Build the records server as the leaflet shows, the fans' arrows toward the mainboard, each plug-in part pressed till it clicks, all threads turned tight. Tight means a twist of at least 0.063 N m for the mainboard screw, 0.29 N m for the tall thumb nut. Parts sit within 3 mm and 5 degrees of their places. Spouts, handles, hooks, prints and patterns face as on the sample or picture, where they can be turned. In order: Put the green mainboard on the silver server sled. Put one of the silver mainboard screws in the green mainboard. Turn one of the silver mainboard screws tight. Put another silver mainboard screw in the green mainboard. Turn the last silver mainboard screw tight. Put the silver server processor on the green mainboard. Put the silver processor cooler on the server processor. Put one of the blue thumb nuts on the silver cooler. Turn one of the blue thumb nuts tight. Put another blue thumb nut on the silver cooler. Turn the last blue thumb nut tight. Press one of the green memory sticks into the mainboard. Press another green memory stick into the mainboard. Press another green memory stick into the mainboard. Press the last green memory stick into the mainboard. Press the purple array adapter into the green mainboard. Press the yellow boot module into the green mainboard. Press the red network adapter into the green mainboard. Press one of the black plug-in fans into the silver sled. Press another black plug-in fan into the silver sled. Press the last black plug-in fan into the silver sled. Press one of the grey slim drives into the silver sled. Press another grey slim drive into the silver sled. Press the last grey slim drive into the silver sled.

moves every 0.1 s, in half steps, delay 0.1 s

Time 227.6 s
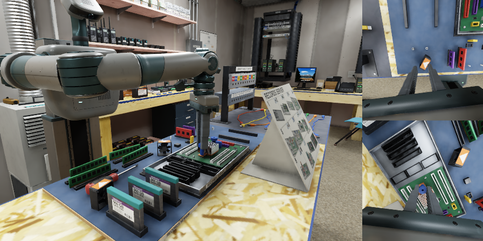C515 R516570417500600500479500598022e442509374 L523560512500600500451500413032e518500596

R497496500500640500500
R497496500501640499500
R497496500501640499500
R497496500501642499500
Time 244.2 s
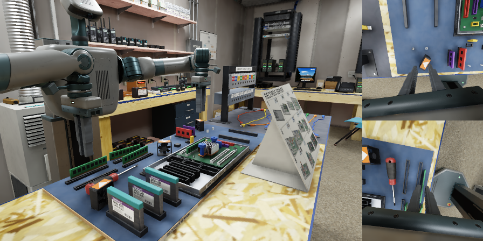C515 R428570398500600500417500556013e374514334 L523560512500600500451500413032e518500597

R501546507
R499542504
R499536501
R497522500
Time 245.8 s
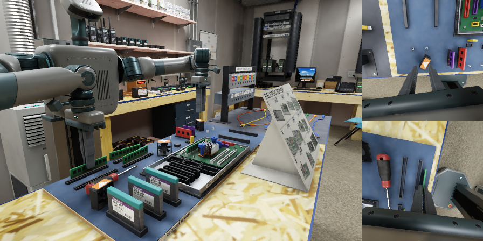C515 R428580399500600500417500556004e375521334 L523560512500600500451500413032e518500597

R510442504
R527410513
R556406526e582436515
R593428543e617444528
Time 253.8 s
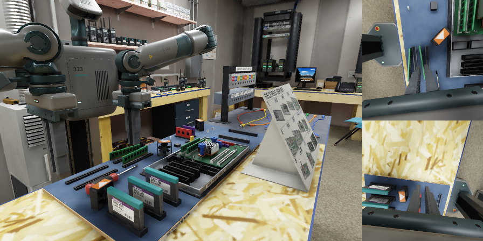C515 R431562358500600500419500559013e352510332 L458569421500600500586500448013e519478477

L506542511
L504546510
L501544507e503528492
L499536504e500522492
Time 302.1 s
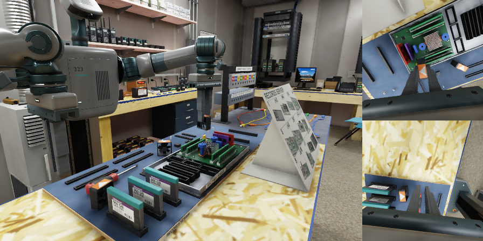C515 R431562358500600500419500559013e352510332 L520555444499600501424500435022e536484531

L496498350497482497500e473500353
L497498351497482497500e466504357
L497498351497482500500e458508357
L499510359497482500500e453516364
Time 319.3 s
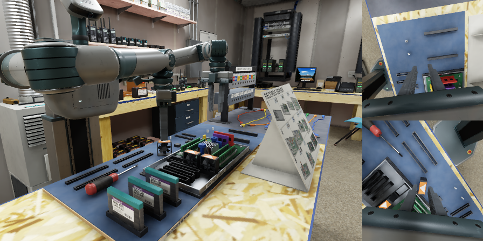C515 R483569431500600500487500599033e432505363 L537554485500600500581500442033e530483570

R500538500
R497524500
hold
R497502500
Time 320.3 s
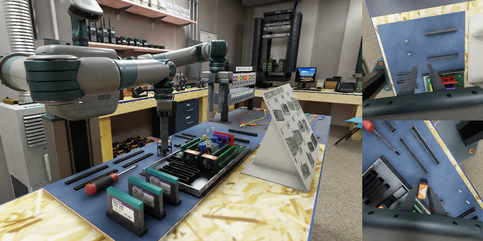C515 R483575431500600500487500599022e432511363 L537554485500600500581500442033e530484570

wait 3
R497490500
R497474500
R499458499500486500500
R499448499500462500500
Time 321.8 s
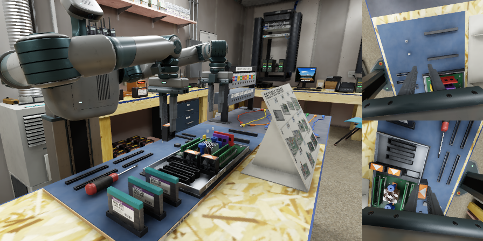C515 R489557423499600500409499541022e431502362 L537554485500600500581500442033e530484570

R527512451499382499500
R522522459500384497500
R516528470499390499500
R509530480500396500500
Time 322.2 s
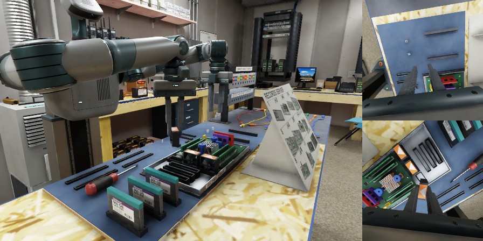C515 R494560415500600500404500473022e429504361 L537554485500600500581500442033e530484570

R504524490500404500500
R500518497500412500500
R499510499499434499500
R497504500499460499500
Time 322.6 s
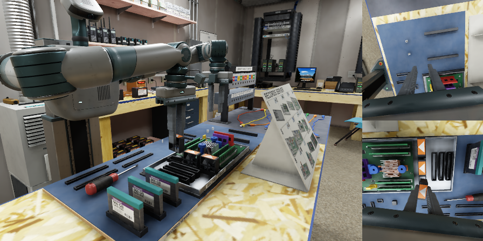C515 R495564413499600500433500426022e429507360 L537554485500600500581500442033e530484570

hold
hold
hold
hold
R497512500
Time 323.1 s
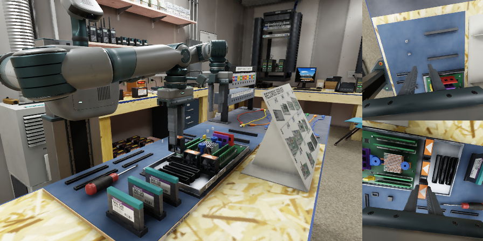C515 R495565413500600499442499419022e429508360 L537554485500600500581500442033e530484570

R497526500501500499500
R496538501
R497538500
R497534500
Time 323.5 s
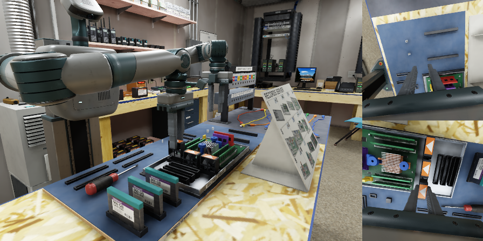C515 R495569413500600500442500419022e429510360 L537554485500600500581500442033e530484570

R497530500
R497530500
R497530500
R497530500
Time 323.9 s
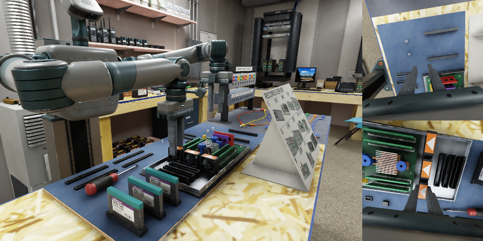C515 R495574413500600500442500419022e428514360 L537554485500600500581500442033e530484570

R497538500
R497540500
hold
hold
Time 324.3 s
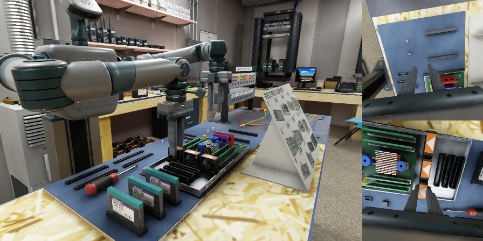C515 R495574413500600500442500419022e429514360 L537554485500600500581500442033e530484569

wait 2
R497522500
R497508500
R497500500
R497496500
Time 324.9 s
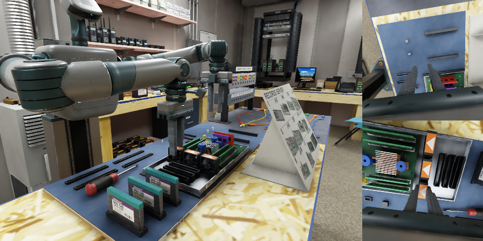C515 R495574413500600500442500419022e429514360 L537554485500600500581500442033e530484569

R497494500
hold
hold
hold
R497496500500500500511
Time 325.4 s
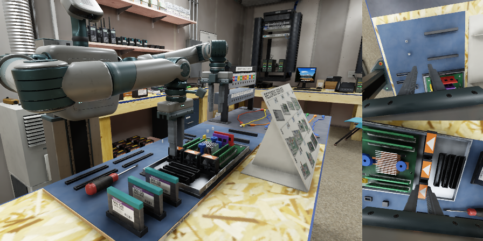C515 R495574413500600500442500419022e429514360 L537554485500600500581500442033e530484570

R497498500
hold
R497498500
R497486500
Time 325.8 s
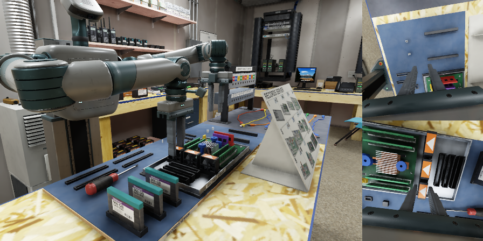C515 R495574413500600500442500419033e429514360 L537554485500600500581500442033e530484570

R497468500
R496436493
R495414480
R489414446
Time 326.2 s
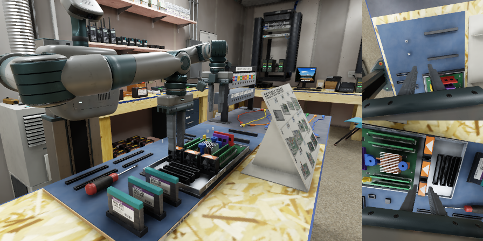C515 R495568412500600500442500419033e429511360 L537554485500600500581500442033e530484570

R483432411
R479460381
R477480365
R477492363
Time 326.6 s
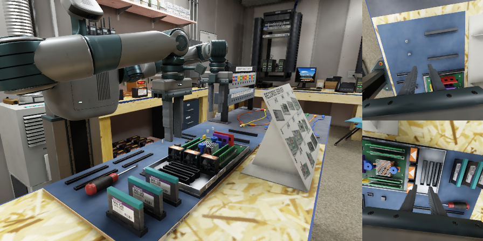C515 R492557394500600500442500419033e419504352 L537554485500600500581500442033e530484570

R477498363
R479502370
R479506381
R484512409e465500481
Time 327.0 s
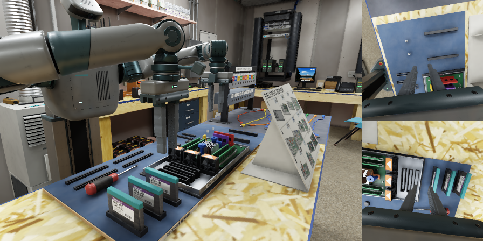C515 R489557374500600501442500419033e411504347 L537554485500600500581500442033e530484570

R488516439e477502488
R493512470
hold
hold
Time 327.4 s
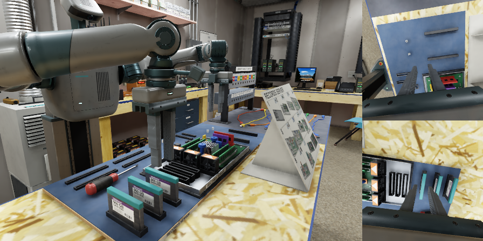C515 R488559364500600500442500418033e406504344 L537554485500600500581500442033e529485570

hold
R494516503500502500483
R490532504
R489546506
R491550503
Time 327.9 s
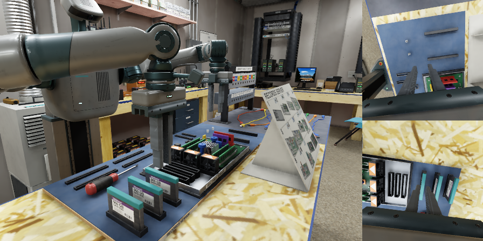C515 R487562364500600500441500419016e405506344 L537554485500600500581500442033e529485570

R494546503
R496540501
R499524501
hold
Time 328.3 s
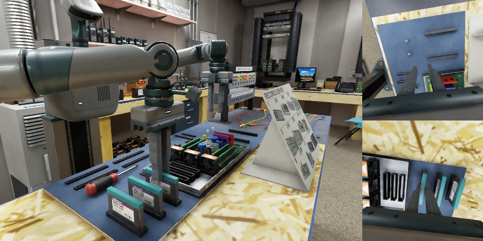C515 R486570365500600500441500419016e404510343 L537554485500600500581500442033e529485570

R499502501
hold
hold
R497498500500500500484
hold
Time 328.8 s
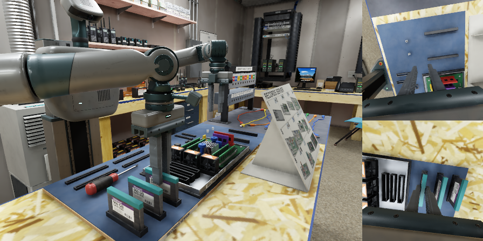C515 R487571365500600500441500419016e405511343 L537554485500600500581500442033e529485570

hold
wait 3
R497492500
R497480500
R497454503
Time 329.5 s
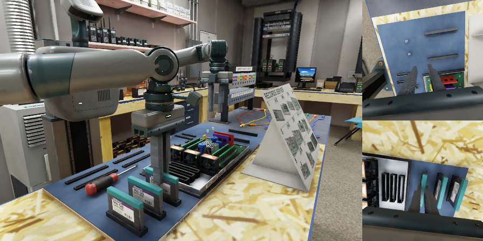C515 R487571365500600500441500419010e405511343 L537554485500600500581500442033e529485570

R500424508
R510408527
R525414557
R540436587500498500500
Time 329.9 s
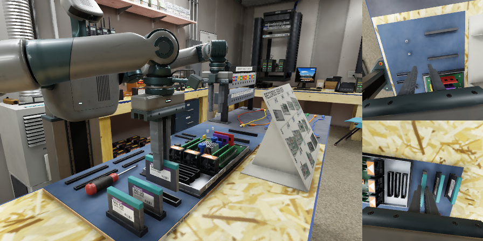C515 R487561366500600500441500419010e406506344 L537554485500600500581500442033e529485570

R551466609
R553490614
R548512609
R537522587
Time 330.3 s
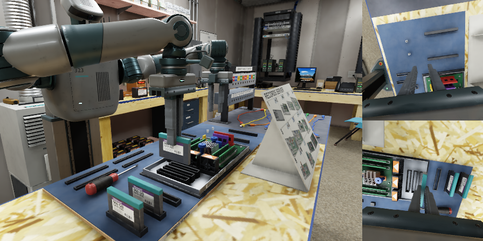C515 R495553383499600500442500419010e418501352 L537554485500600500581500442033e529485570

R522530557
R511526528
R503516511
hold
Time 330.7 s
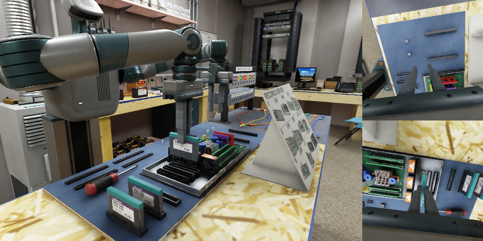C515 R501558395500600500442500419010e425504357 L537554485500600500581500442033e530485570

hold
hold
R494512500
R494526500
R496536499
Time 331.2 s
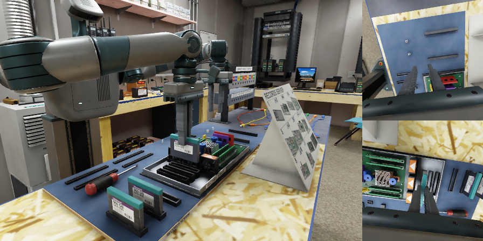C515 R501559395500600500442500419010e425504357 L537554485500600500581500442033e529485570

R497538500
R497534500
R497530500
R497526500
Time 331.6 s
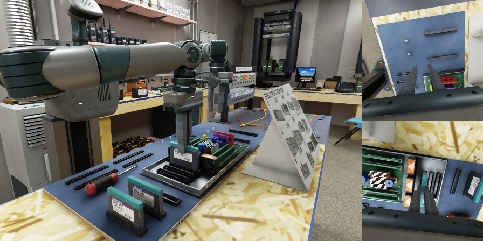C515 R501566395500600500442500419010e425508357 L537554485500600500581500442033e529485570

R497526500
R497526500
R497528500
R497530500
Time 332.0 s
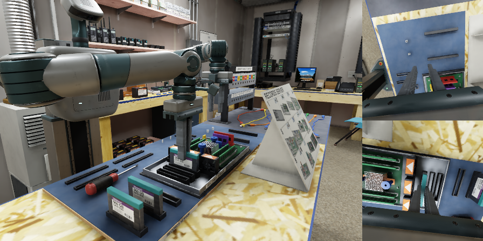C515 R501570395500600500442500419010e425511357 L537554485500600500581500442033e529485570

R497538500
R497540500
hold
hold
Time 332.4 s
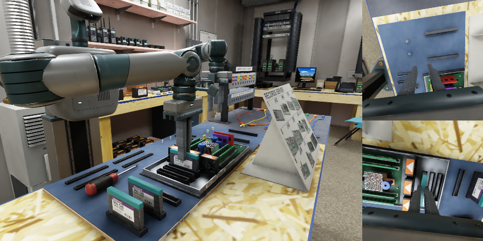C515 R501571395500600500442500419010e425511357 L537554485500600500581500442033e530485569

R497522500
R497508500
R497500500
R497496500
